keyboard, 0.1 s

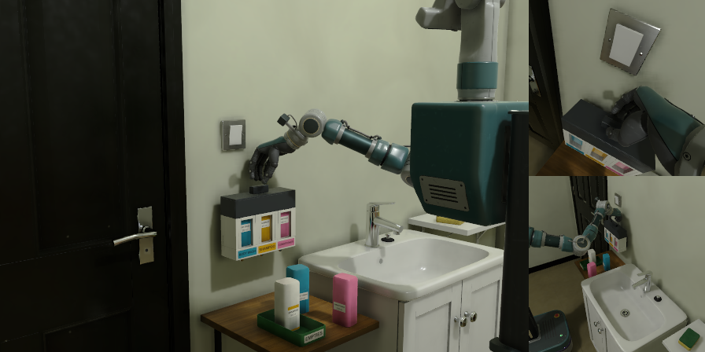R -17 252 1613, -35 93 -13, -70 -17 69, 27, tips 15 24 125, 21 66 126, 4 65 125, -12 64 121, -27 63 109. Base. Camera 1384, 0 15 99, 100 1 0

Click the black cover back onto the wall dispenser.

> d16 r6 s11 e1 j3 z29 thumb 0 -5 0 index 0 5 0 middle 0 6 0 ring 0 6 1 little -1 4 1
